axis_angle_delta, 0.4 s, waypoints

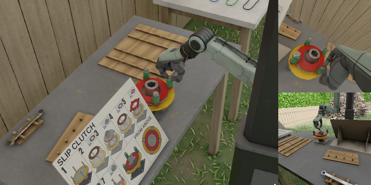R 207 444 141, 0 0 -100, 34 94 0, 7, tips 22 37 129, 24 72 131, 8 54 75, -14 52 68. Base. Camera -866 82 1149, 66 31 -69, 37 -93 -6

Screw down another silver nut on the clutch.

position: 0.0 -0.2 0.0; rotation: 0.00 -0.01 -1.00 26.1; gripper: 0.0; thumb: 0.2 1.4 -0.7; index: 0.3 -1.5 -0.8; middle: 0.0 0.0 0.1; ring: 0.0 -0.1 0.0
base: 0.0 0.0 0.0
